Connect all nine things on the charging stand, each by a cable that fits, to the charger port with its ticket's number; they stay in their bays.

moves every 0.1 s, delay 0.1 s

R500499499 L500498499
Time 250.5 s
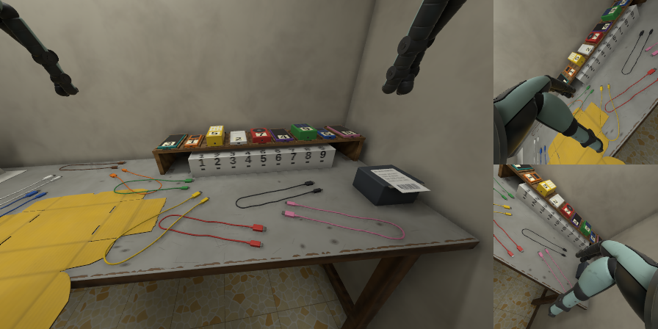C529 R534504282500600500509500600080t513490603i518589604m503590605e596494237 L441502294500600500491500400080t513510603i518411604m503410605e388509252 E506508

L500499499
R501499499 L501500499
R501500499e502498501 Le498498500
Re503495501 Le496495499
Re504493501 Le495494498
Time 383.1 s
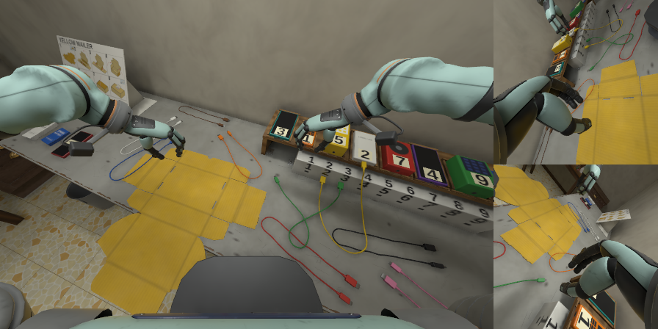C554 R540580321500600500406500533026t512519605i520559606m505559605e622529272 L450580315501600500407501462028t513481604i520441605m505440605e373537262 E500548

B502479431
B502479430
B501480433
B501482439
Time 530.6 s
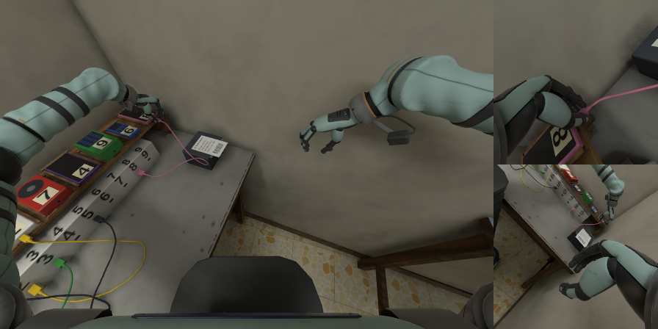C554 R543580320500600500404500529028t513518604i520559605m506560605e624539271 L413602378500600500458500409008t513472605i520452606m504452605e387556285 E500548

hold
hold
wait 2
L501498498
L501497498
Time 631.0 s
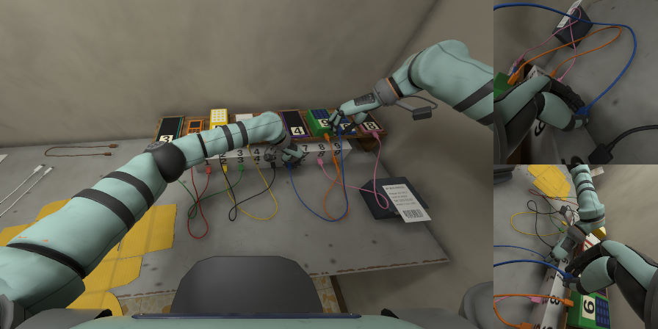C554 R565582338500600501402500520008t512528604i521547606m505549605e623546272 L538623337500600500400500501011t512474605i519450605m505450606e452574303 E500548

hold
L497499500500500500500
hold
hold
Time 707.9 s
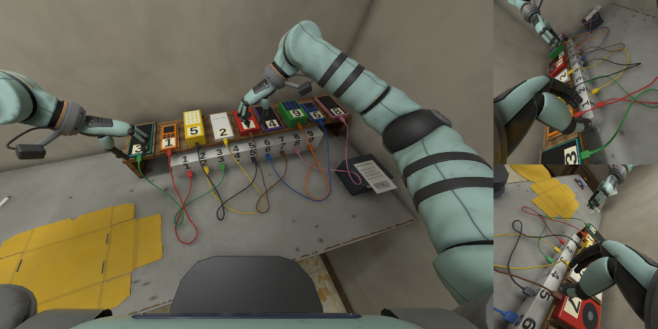C554 R504580346500600500402500481028t513519604i520559605m505560605e579555306 L429580315500600499415500448028t513481605i520440605m506440606e368529244 E500548

R505499497500501500500 L514501501501498500500t500496500i500502500m500504500
R508499494500502500500 L528504504501497500500t500495499i500501500m500503499
R511498492500504501500 L540506507501496500500t501483495i499508498m499508497
R512498491500504501500 L547508508501495500500t500499500i500503500m500502500
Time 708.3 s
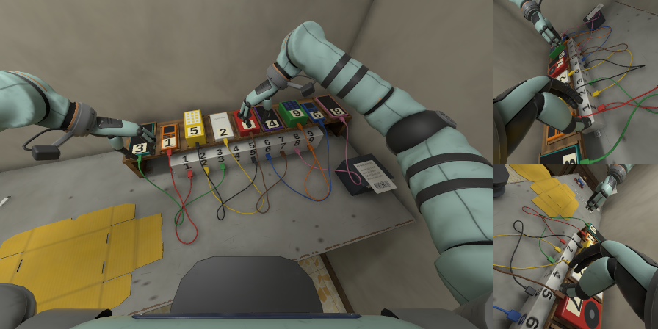C554 R506580345500600500401501483028t513519604i520559605m505560605e581555306 L434581316500600500416500446024t513478605i520441605m506443605e369533248 E500548

R513499490500504500500 L550509508501495500500t501491498i500504499m500505499
R513499490500504500500 L550509508501495500500t499507502i501498501m500498501
R513498489500504500500 L550508509501495499500i501499501
R513498489500504500500 L550508508501495499500
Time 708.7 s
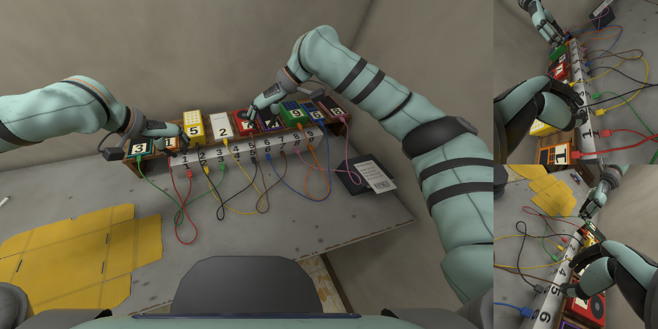C554 R511580341500600501401500490028t513519604i520559605m505560605e589556302 L455586320499600500421500439012t513471603i520446604m506447604e374543268 E500548

R512498490500504500500 L550509508500494500500
R512499490499505500500 L550510508500494500500t500501500
R513499490499505500500 L547514509501494500500
R512498490500504500500 L543519510501494500500
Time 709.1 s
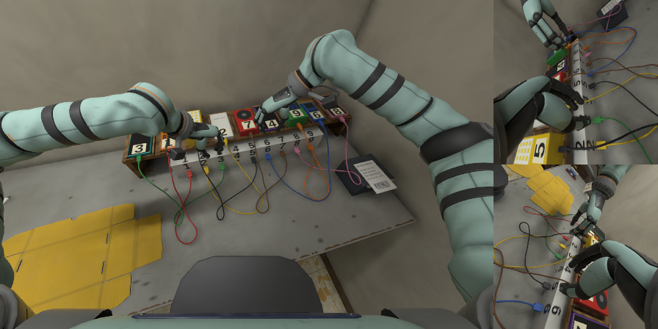C554 R517580336500600500400500498028t513519604i520559605m505560605e598556298 L480591325500600500427499432020t512477604i520444606m505444605e394552292 E500548

R511499489500504500500 L536525510501494499500
R511499489500504500500 L528531509501494499500
R511498490500504500500 L517534506501496500500
R512498490499504500500 L509535503501498500500
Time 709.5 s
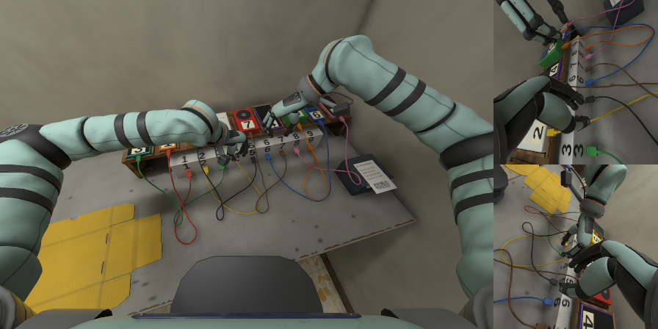C554 R522580332500600501400500504028t513519604i520559605m505560605e604556293 L494604330500600500433500426020t512477604i520444606m505444605e406562298 E500548

R511498490499504500500 L503533501
R511499489500504500500 L500529499
R511499489500504500500 L499524498
R511498490500504500500 L499519499
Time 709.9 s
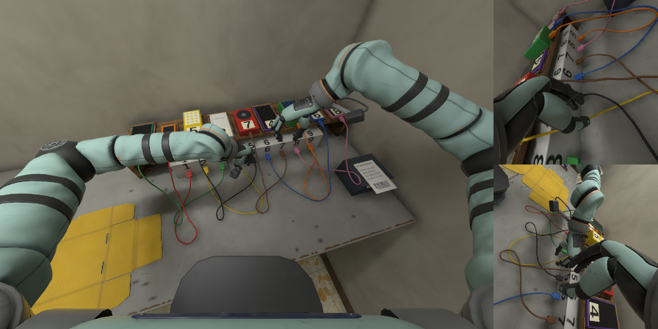C554 R527580328500600501401500510028t513519604i520559605m505560605e609555289 L496616331500600500434500425020t512477604i520444606m505444605e408569297 E500548

R509499492499504500500 L499515499
R507499494499503500500 L499510499
R503498496 L499504499500499500500
R500498498
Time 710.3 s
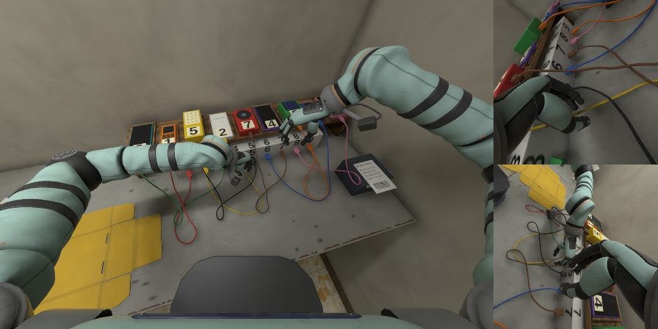C554 R531580325500600500401500516028t513519604i520559605m505560605e613554285 L496624331500600501434500425020t512477604i520444606m505444605e408574296 E500548

L499499499
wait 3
R499499499
R498499499
L499499500
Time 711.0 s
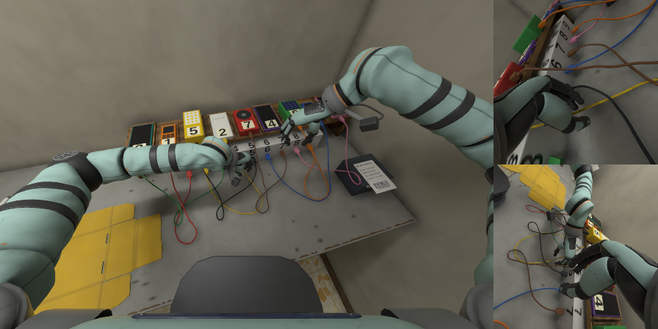C554 R531580325500600500401500516028t513519604i520559605m505560605e613554285 L496624331500600500435500424020t512477604i520444606m505444605e408574296 E500548

R499498499
L499498499
hold
Lt500495500i500506500m500504500
hold
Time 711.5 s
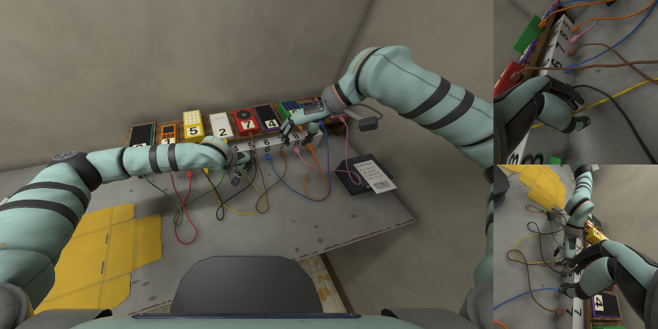C554 R531580325500600500401500516028t513519604i520559605m505560605e613554285 L496624331500600500435500424020t512477604i520444606m505444605e408574296 E500548

Li499506499m500504500
Lt500496500i499506499m500504500
Lt500496500i500505500m500504500
Lt500496500m500504500
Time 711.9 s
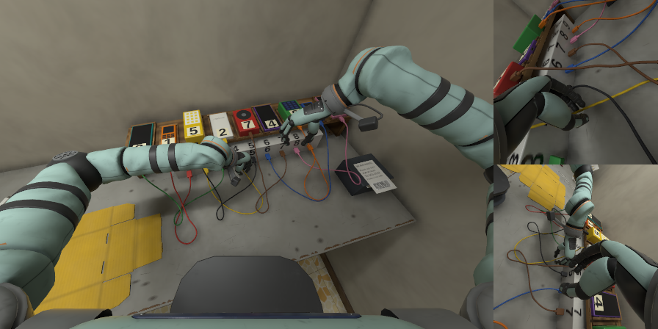C554 R531580325500600500401500516028t513519604i520559605m505560605e613554285 L496624331500600500435500424009t512472604i520451605m505449605e408574296 E500548

Lt500496500i500504500m500504500
Lt500496500i500505499m500504500
Lt500496500i500505499m500505500
Lt500495500i500505499m500505500
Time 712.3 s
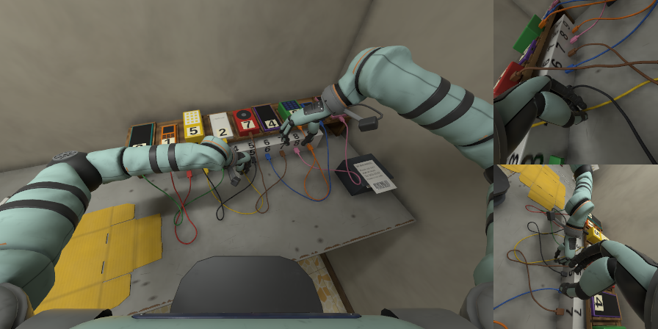C554 R531580325500600500401500516028t513519604i520559605m505560605e613554285 L496624331500600500435500424001t513468605i520456606m505454605e408574296 E500548

Lt500494500i499505499m500505500
Lt500495500i499505499m500505500
Lt500493498i498502499m500502499
Lt501488496i498505498m499505497
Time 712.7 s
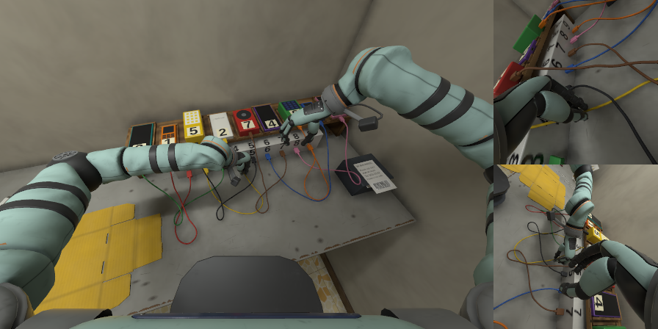C554 R531580325500600500401500516028t513519604i520559605m505560605e613554285 L496624331500600500435500424000t512468606i521458606m506457606e408574296 E500548

Lt501485495i498505498m499506496
hold
hold
Lm500506498
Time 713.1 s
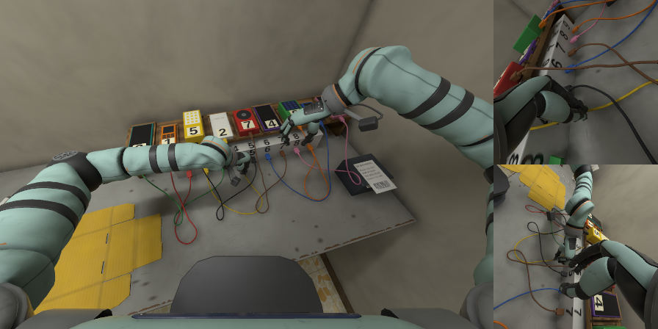C554 R531580325500600500401500516028t513519604i520559605m505560605e613554285 L496624331500600500435500424000t512467606i520461604m505458605e408574296 E500548

hold
hold
L494497496500502500500
L489495493500505500500
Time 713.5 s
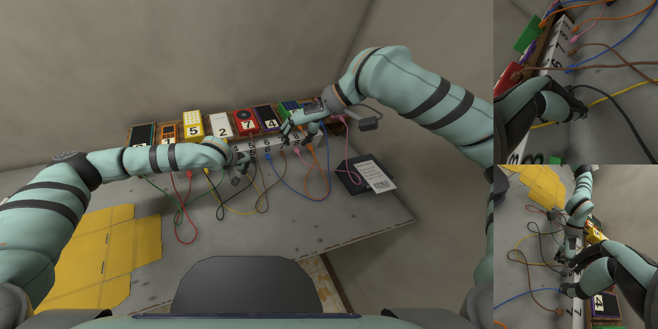C554 R531580325500600500401500516028t513519604i520559605m505560605e613554285 L494624331500600500434500425000t512465605i520462604m506458606e407574295 E500548

L484493491500507500500
L480493489500507500500
L479493488500508500500
L480494488500508500500
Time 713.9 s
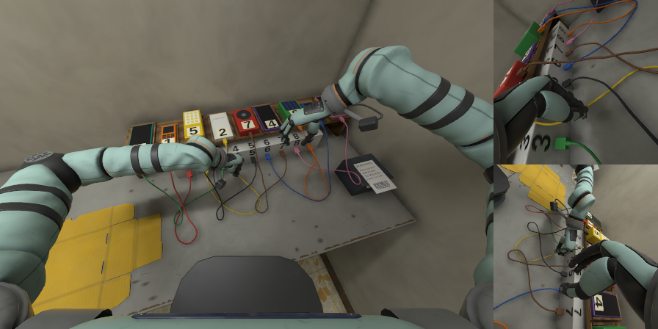C554 R531580325500600500401500516028t513519604i520559605m505560605e613554285 L487622326500600501426500433000t512465605i520462604m506458606e398570291 E500548

L480495489500508500500
L480495489499508500500
L483495490499507500500
L487496492500505500500
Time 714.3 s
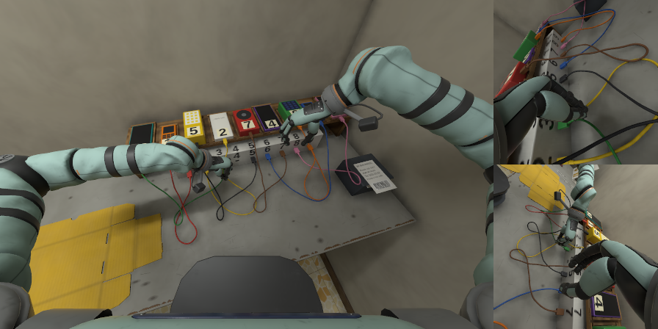C554 R531580325500600500401500516028t513519604i520559605m505560605e613554285 L479620322500600500419500442000t512465605i520462604m506458606e391567287 E500548

L492498496500503500500
hold
L500499499
hold
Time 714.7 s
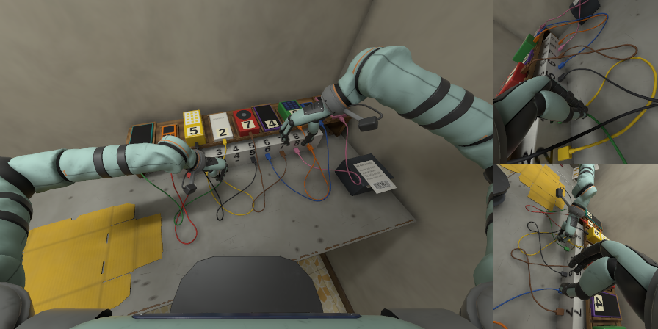C554 R531580325500600500401500516028t513519604i520559605m505560605e613554285 L476620321500600501417501445000t512465605i520462604m506458606e388565284 E500548

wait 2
Lt501491497i499500500m499504498
Lt500501499i501492502m499495499
Lt500513499i502484502m500485499
Lt500518500i501479501m500483500
Lt501516500i500480499m500484500
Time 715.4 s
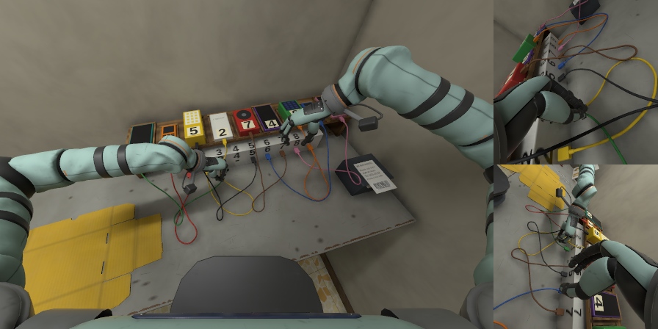C554 R531580325500600500401500516028t513519604i520559605m505560605e613554285 L476620321500600500417500445000t512467605i520457606m506453605e388565284 E500548

Li498484497m499488499
Lt500503500i498489498
Li499494498
hold
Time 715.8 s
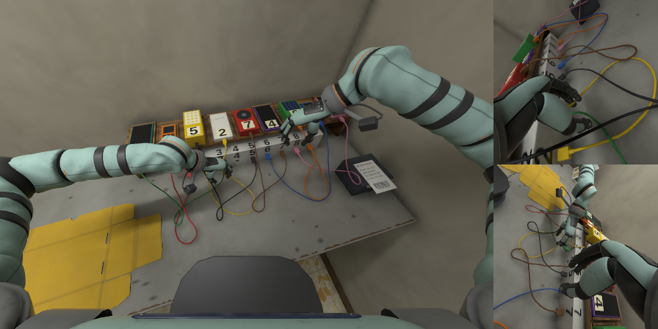C554 R531580325500600500401500516028t513519604i520559605m505560605e613554285 L476620321500600500417500445034t513482605i519435604m505436605e388565284 E500548

Li499500500m500501500
Li500502501m500502500
Li500503502m501503501
Li501504502m501504501
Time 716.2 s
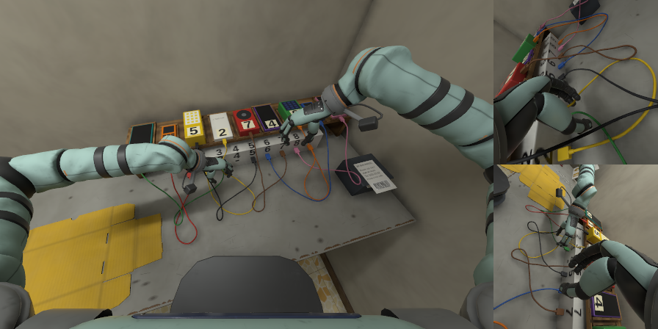C554 R531580325500600500401500516028t513519604i520559605m505560605e613554285 L476620321500600500417500445034t512482605i519435604m505435605e388565284 E500548

Li500504501
L500492498m500503500e501492502
L501481498i500502500m500503499
L499470497i500502500
